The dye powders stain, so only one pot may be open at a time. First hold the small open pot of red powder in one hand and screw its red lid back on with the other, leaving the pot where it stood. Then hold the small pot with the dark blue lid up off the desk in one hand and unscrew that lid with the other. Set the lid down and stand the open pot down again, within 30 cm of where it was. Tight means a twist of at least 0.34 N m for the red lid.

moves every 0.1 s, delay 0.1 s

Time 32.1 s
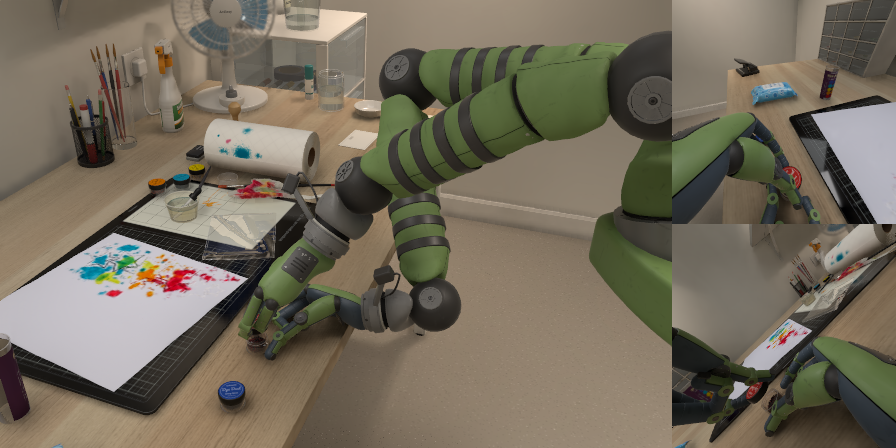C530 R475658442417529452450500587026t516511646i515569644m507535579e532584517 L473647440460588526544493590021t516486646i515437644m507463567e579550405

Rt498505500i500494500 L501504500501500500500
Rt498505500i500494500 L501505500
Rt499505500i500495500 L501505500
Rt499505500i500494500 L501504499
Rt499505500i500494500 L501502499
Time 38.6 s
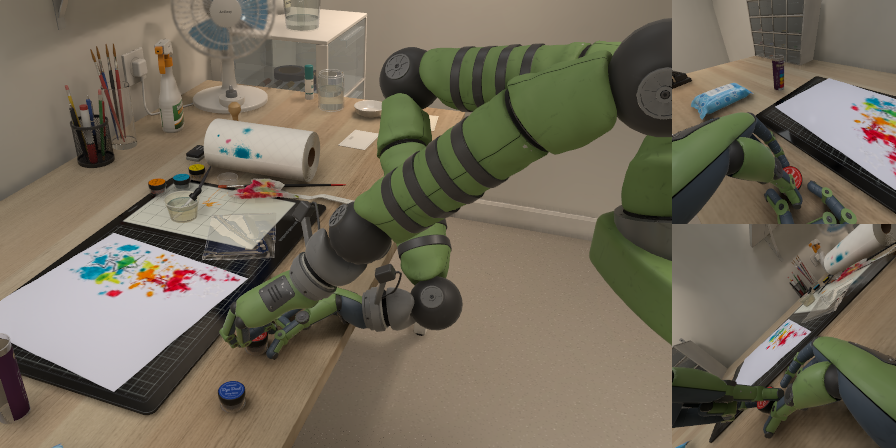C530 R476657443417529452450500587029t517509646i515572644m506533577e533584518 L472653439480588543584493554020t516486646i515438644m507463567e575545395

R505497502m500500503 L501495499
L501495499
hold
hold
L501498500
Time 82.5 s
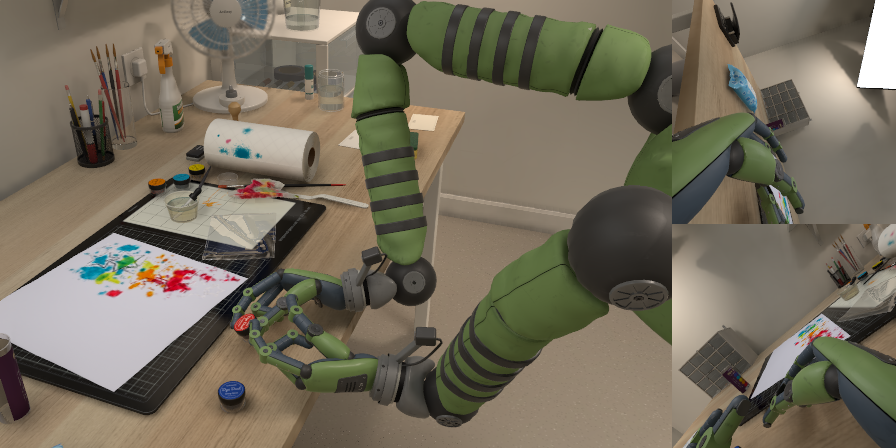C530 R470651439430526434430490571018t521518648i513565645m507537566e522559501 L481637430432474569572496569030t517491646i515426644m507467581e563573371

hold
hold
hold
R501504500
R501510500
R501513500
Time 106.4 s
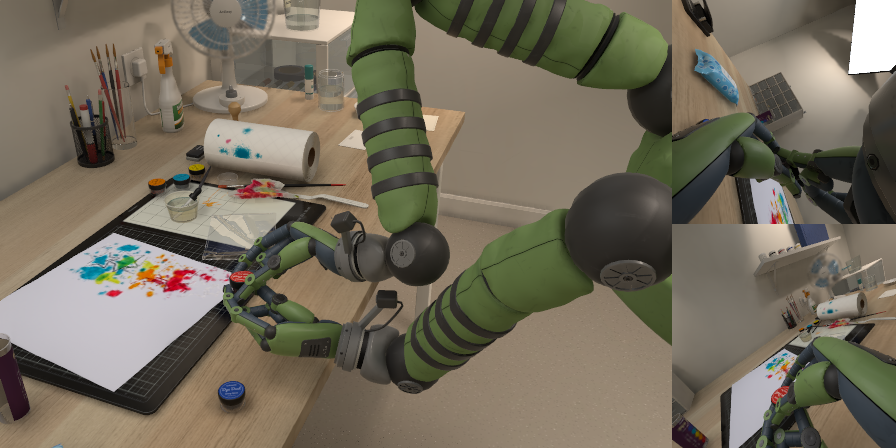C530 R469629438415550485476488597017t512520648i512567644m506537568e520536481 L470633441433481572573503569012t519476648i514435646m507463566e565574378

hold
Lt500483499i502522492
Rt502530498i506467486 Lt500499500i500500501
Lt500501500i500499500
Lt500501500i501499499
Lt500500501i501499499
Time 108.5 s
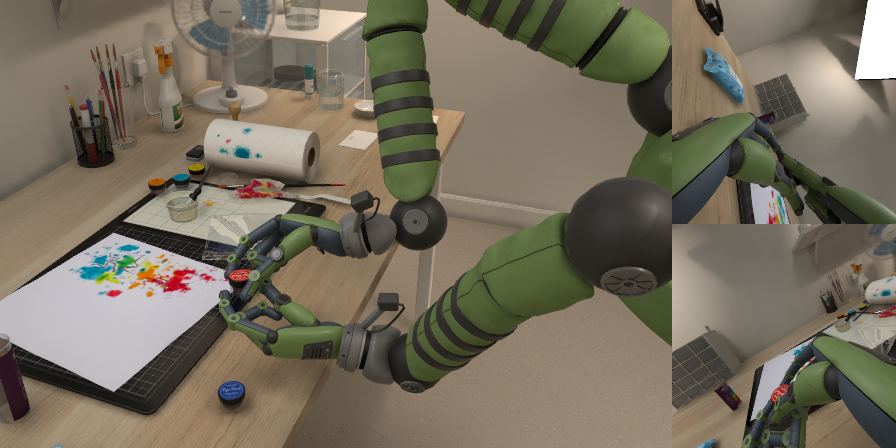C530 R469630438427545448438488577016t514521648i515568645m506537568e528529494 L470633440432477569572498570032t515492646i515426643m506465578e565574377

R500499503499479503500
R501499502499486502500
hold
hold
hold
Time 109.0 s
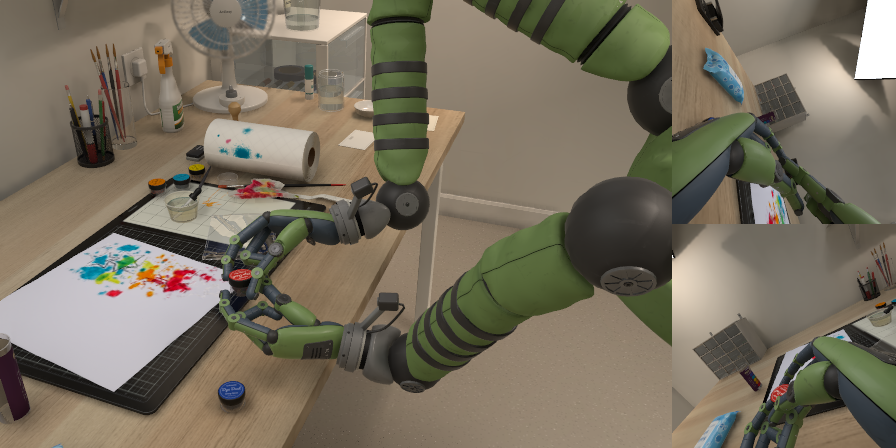C530 R470630439442543431420486559016t514521648i516568645m506537568e532527501 L470633440432477569572498570031t515492646i515426643m506465578e565574377

hold
L500498500502500501500
L499498500503500503500t499497500i500502500m500502503
Rt502528498i502467486 Lt499495500i500504500
Li500504500
L501498500t499495500i500504500
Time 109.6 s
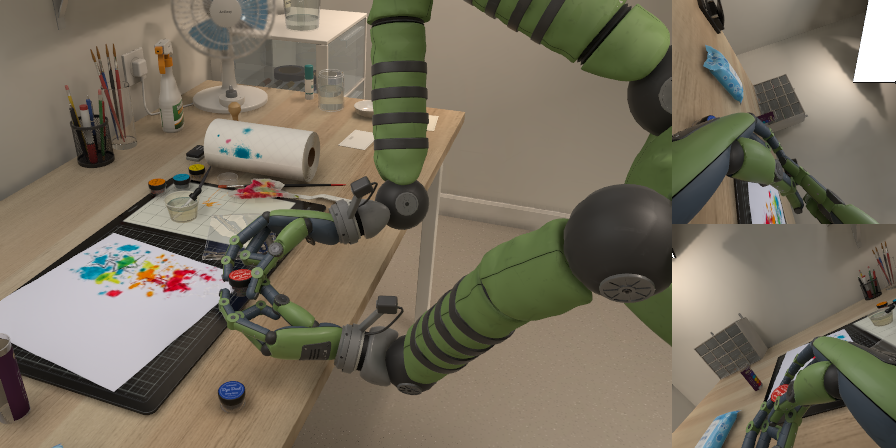C530 R470629439442542430420486558016t515521648i513568644m506537568e532527501 L470633440432474569572498570027t516490646i515429643m506466580e565576377

Lt499495500i500504500
Lt499495500i500504500
Lt499499500i500504500
R502499500 Lt499499500i501500500
Lt499487501i501511497m501501498
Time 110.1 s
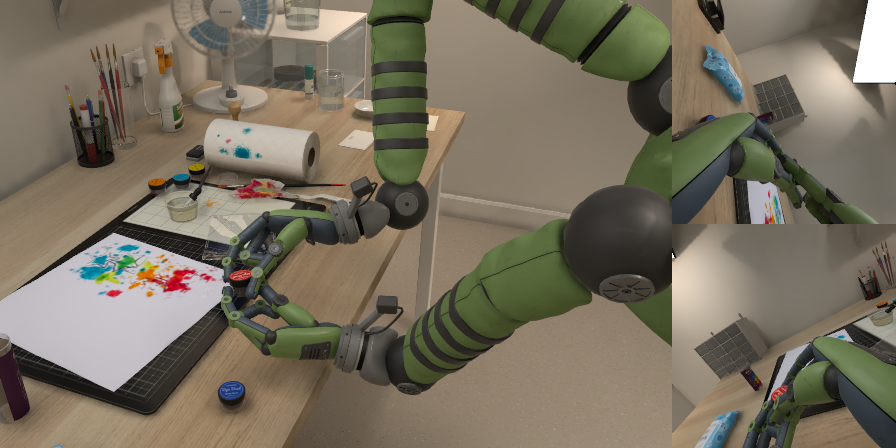C530 R470629439442542430420486558016t516521648i512568644m506537568e532527501 L470633440432474569572498570021t516485646i515433644m506466580e565577378

Lt500478501i502518494m501500496
Lt500483501i501514496
Rt499528498 Lt499485500i501515495m500500496
R501499499500501500500 Lm500500496
R502498498500508499500
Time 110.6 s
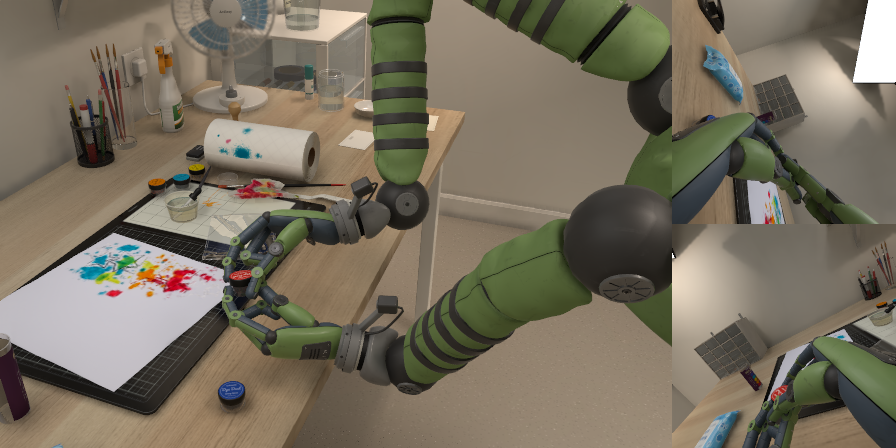C530 R470630439442542430420486558015t516522648i512568644m506537568e532527501 L470633440432474569572498570016t516481647i515435643m506465578e565577378

R502498496500516499500t498527497 Lm500500496
R503498495501522498500
R503498495501524498500
R503499495501525497500 Lt499488500m501500496
R503499496501524497500 Lt499484500i502519493
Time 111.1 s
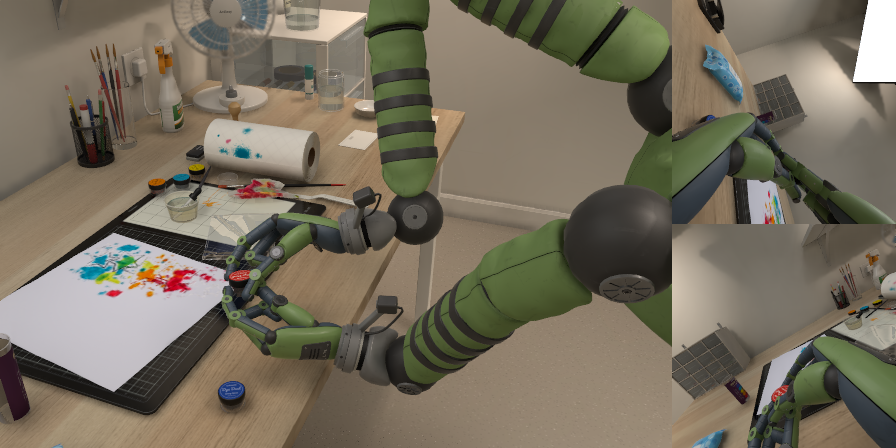C530 R469629438428544446436488576016t514521648i512568644m506537568e528529496 L470633440433474569572498570015t516480647i515434644m506464575e565577378

R502499496501518498500 Lt499480500i502523492m501500496
R502499498 Lt499476499i503526490m500500496
Rt499527498i507466486 Lt499473498i504529488
Lt499469497i504532485m500500496
Lt499468497i504534484
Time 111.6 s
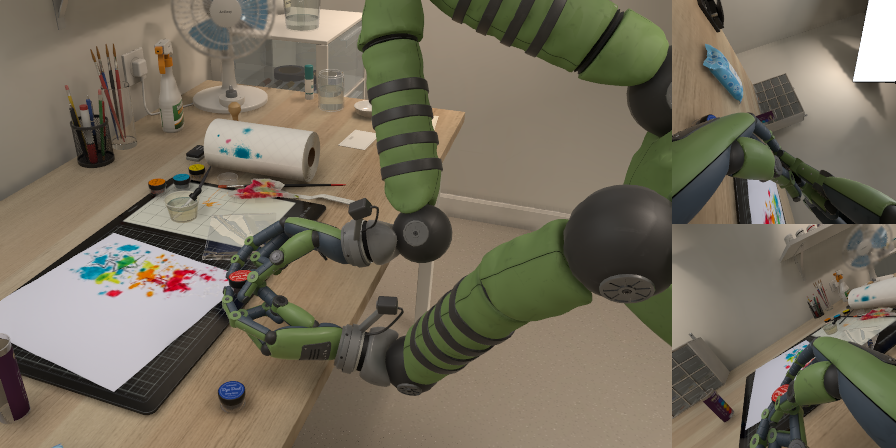C530 R469630438420546461451488586015t514522648i516569645m506537568e524532489 L470633440433474569572498569014t517479647i515434644m506464571e565577377

Lm500499496
hold
Rt501526498i499467486
hold
Rt502526498
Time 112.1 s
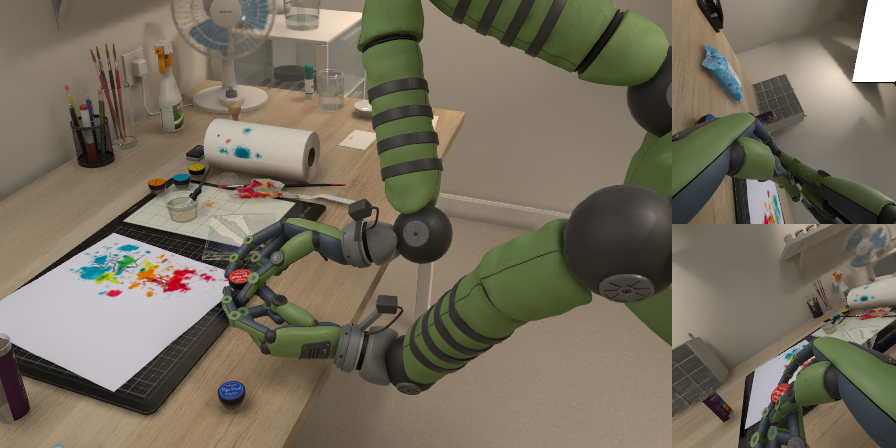C530 R469630438420546461451489587015t513523648i516569645m506537568e524532489 L470633441433474569572498569015t516478647i512435644m506463568e565577378

hold
hold
hold
Lt498468497i506533485m501501498
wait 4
Rt503525498
hold
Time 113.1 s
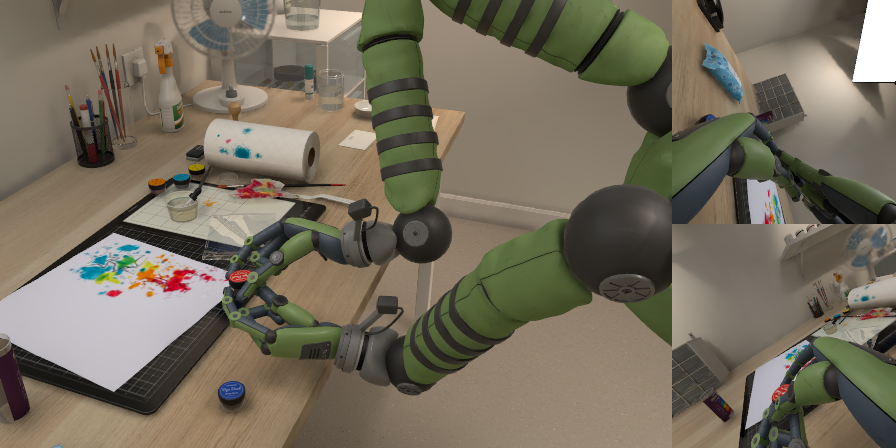C530 R469630438420546461451488586014t514523648i514569645m506537568e524532489 L470633441433474569572498569014t516478647i512434644m507463568e565577378

hold
Lt497468497
hold
hold
R502498500500504500500
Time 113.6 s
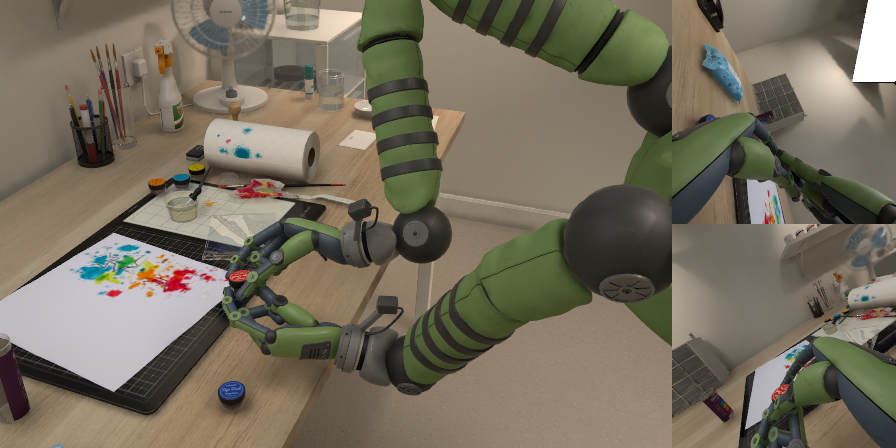C530 R469630438420546461451488586013t516524649i513569645m506537568e524532489 L470633440433474569572498569014t515478647i512434644m507463568e565576378

R502497499501510499500t500524497
R501497498502516499500
R501497497503519498500 L500499498
R501498498502517498500
Lt496469497
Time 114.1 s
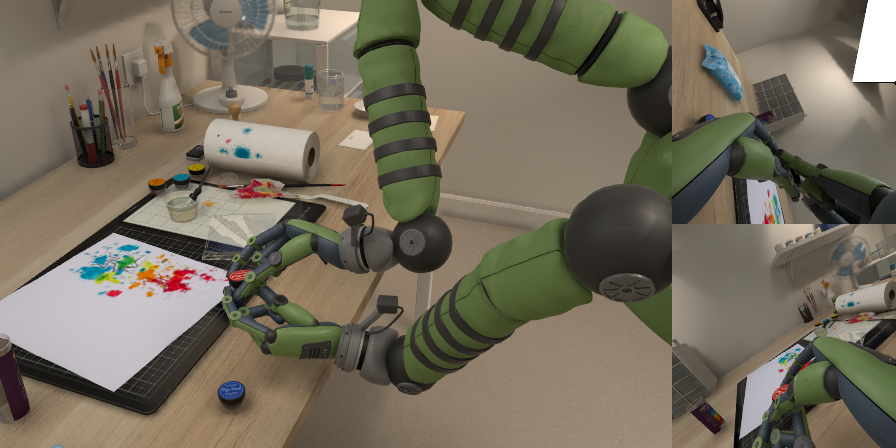C530 R469630438416548473463488592015t515523648i513569645m506537567e522534485 L470632441433474569572498569014t515478647i512434644m507463568e565576378

Ri505465485
R502498501501502500500
hold
Ri504467486
R501498500t500520499i503474490
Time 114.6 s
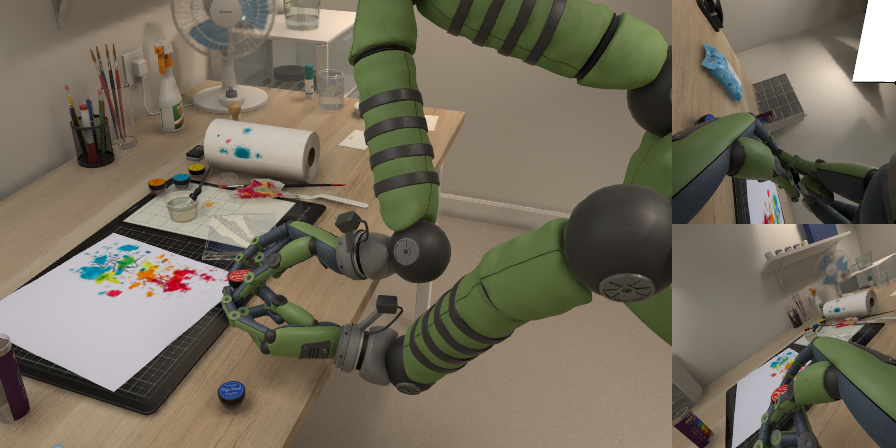C530 R469630438415549481471487595016t515522648i514568645m506537567e521536483 L470632441433474569572498569014t515478647i512434644m506463568e565576378

Rt500507500i501491498m500500499
Rt500499500i500501500m500500499
Rt500499500m500499500
Rt500498500i499502499m500499500
Rt500499500i500502499
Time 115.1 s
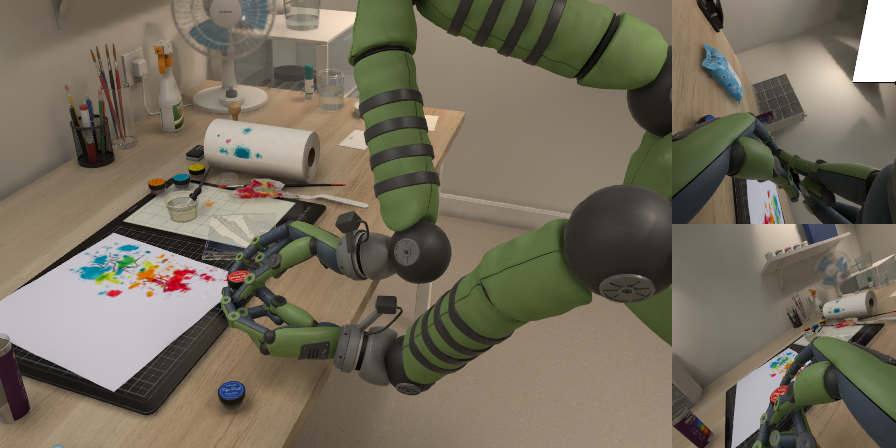C530 R469630438415549481471487595020t515519648i514571646m506537568e521536483 L470632440433474569572498569014t514478647i512434644m506463568e565577377

Rt500495500i501504499m500500502 Lt497477498i506528489m501501497
Rt500490499i501504499m501498506 Lt496485499i505521492m501500497
Rt500489498i501502499m501500505 Lt496491499i505517494
Rt499491498i500500499m501498508
R501499500500499500500t499496499i501500500m500500505 Lt497489500i501516495
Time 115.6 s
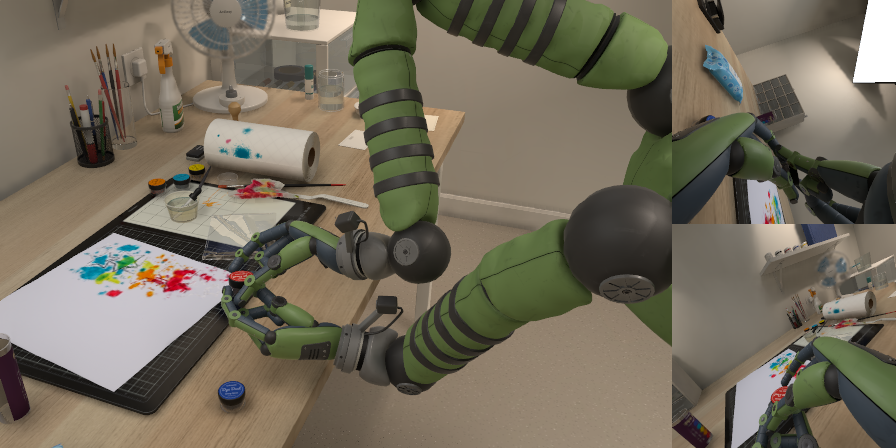C530 R469629438415549481472487595031t516510647i515575644m506535572e521536482 L470633440432474569572498570016t513480647i516434644m506462568e565577378

R501499502498493501500t499500500e504498512
R502499504495487501500m500500503
R502499506494482501500 Lt499488500m501501498
R502499505493480501500
R501499505493479501500m500499502
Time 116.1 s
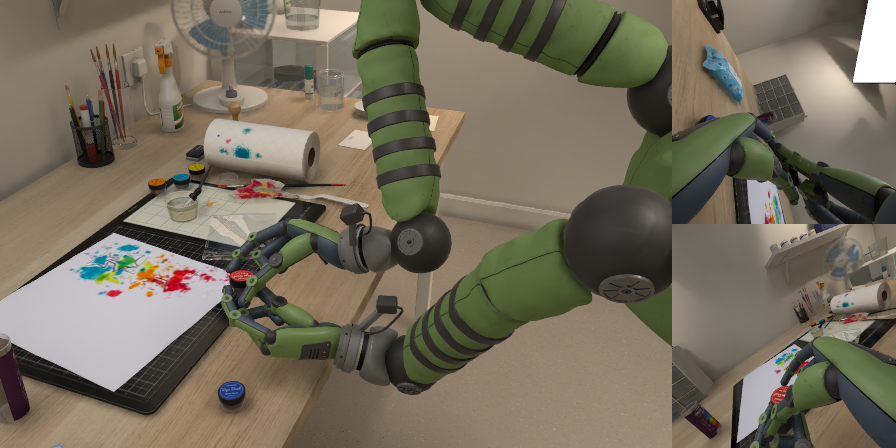C530 R469630439417547470461490592034t515506646i516575644m507535577e523534488 L470633440432474569572498570017t513481647i516434644m506462568e565577378

R501500505493479501500
R501500506493479500500
R500500505494479500500i499500500m500499502
R499499506494479499500 Lt499487501i501515495
R498499505494478499500
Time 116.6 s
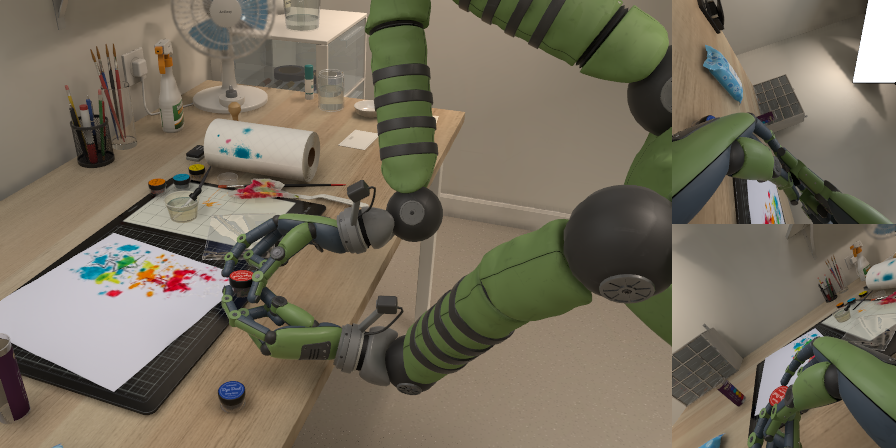C530 R469630439430542442436498576034t515506646i516575644m506535578e530528499 L470633440432474569572498570017t513481647i516434644m506463568e565577378

R498499505494478499500
R498500505495480499500
R500500503497486500500 Lt500488500
hold
R501499500499497500500
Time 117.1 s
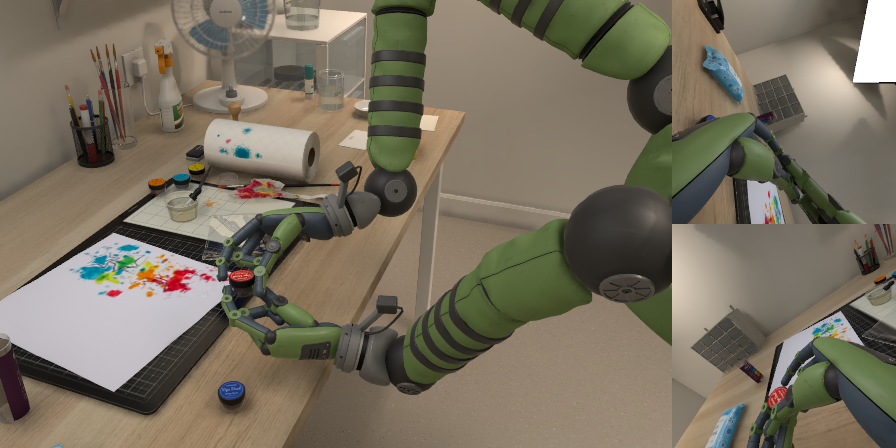C530 R469630440451538422416504555034t515506646i515575644m506535578e536526508 L470633440432474569572498570016t514480647i515434644m506463568e565577378

hold
hold
hold
R502498500500500502500
R502498500500500504500
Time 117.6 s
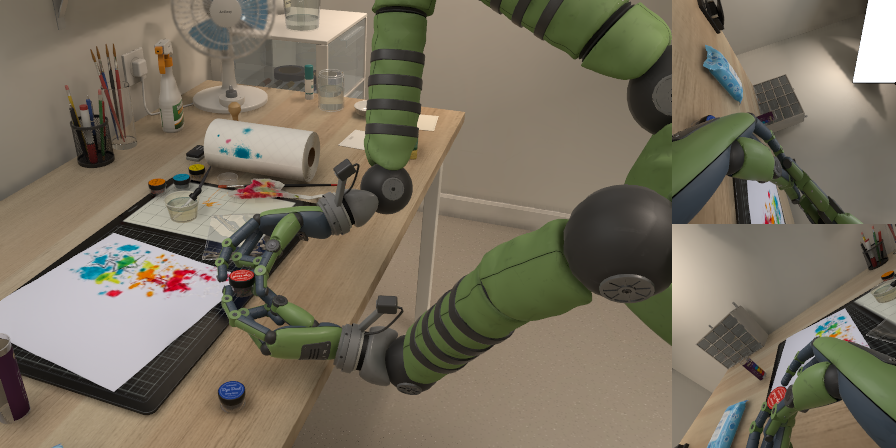C530 R469630440453537420415505552034t515506646i515575644m506535578e537526509 L470633440432474569572498570016t515480647i515434644m507463568e565577378

R503499500500500506500
R502499499500501508500
R503500499500501508500 Lt500488500
R502500499500501507500t499503500i500497500m500499503
R502499500t499505501i500494500
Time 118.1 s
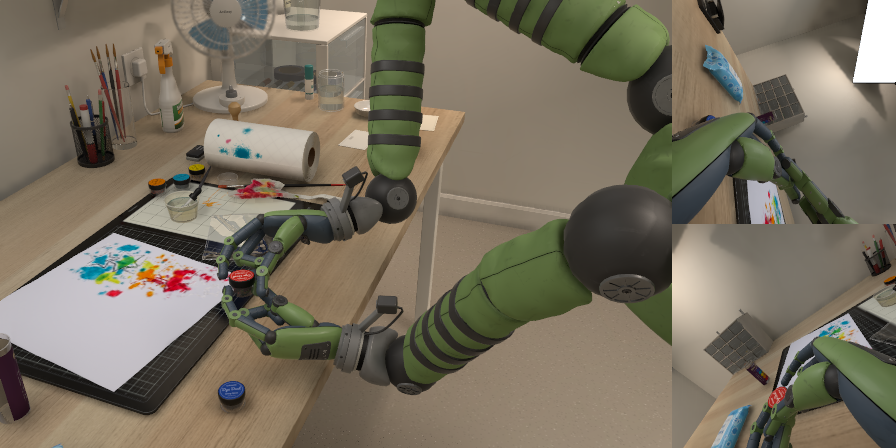C530 R470630440449533420415497553034t515506646i515575644m506535578e535530510 L470633440432474569572498570016t515480647i515434644m507463568e565577378

hold
R501499499500500500500t499505501i500494500
R501499499t499504500i500494500
Ri500494500
Ri500499500
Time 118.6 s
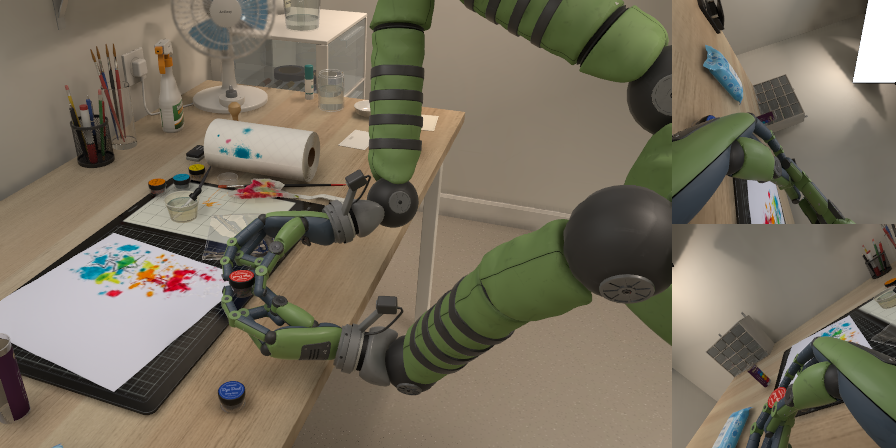C530 R470630440448532421416495553026t516510646i515567644m506535580e535532510 L470633440432474569572498570016t515480647i515434644m507463568e565577378

Rt499504500
Rt499505500 Lt501488500
hold
Rt499501500
Rt499512501i501486496m500499499 Lt501484500i501519494
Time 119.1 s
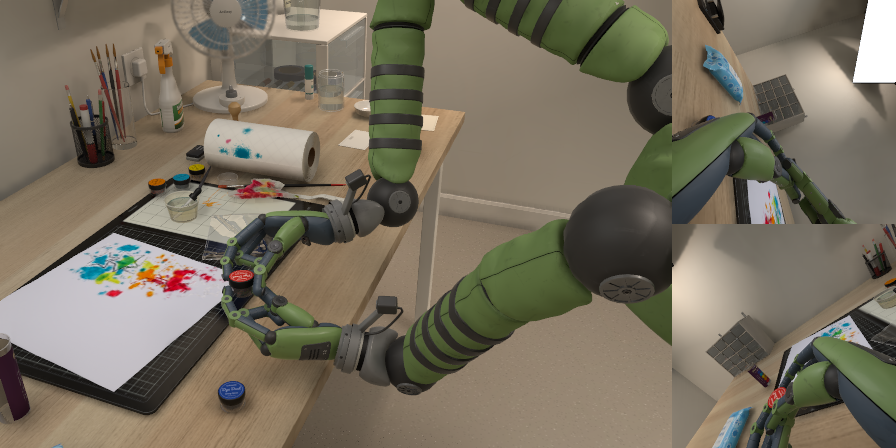C530 R470629440448532421416495553024t516512646i515567644m506535580e535532510 L470633440432474569572498570016t515480647i515434644m507463568e565577378

R501499499500501500500t500526501i503474490m500499496 Lt501480500i501522492
R502499498500508500500t501538499i504466485m500500496 Lt501476499i502525490
R504499497499516499500m501500496 Lt501478499i503524491
R504498496500522498500t500535498i503466485m501500496 Lt500487500i503517495
R504498495500524497500m501500496 Lt500490500i502515495
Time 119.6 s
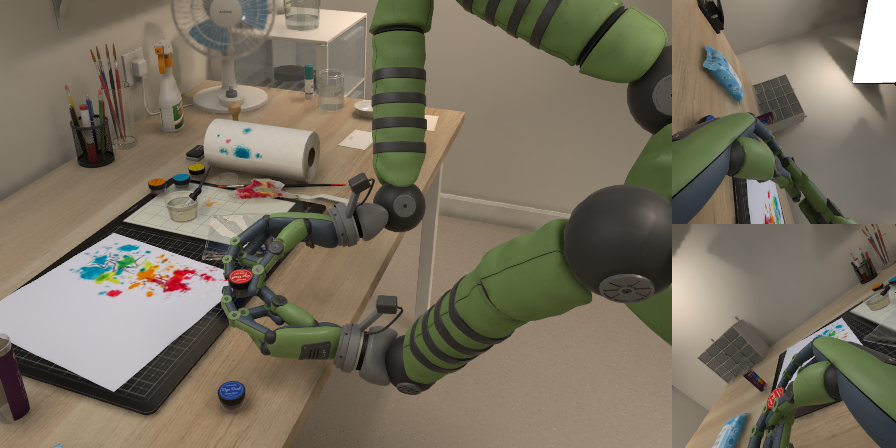C530 R470630440441532426421497562018t516517647i518565644m506536577e534532509 L470633440432474569572498570015t516479647i515434644m507463567e565577378

R504498495500525497500t501533498i502465484m500500496
R504499495500524498500m500500496 Lt498486500i502520493
R503499497500518499500 Lt498481499i503523491
Lt499477499i503526489
Rt506532498m501500496 Lt500474499i503530488
